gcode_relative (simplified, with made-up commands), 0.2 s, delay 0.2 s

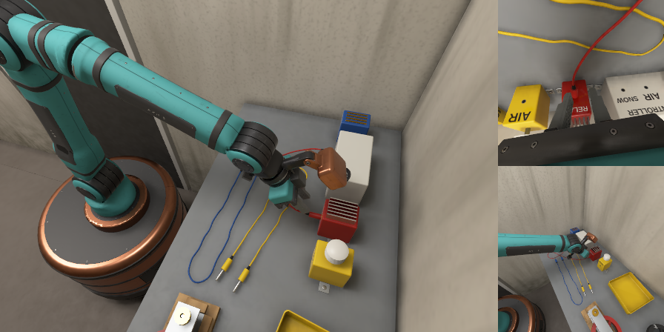R 777 -270 78, 53 -9 -84, 15 99 0, 30. Camera 672 -634 702, -4 61 -79, 100 0 -5

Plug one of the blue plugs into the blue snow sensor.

G91 G1 X-20.0 Y25.7 Z0.0 A0.2 B-1.1 C13.1 S29.7
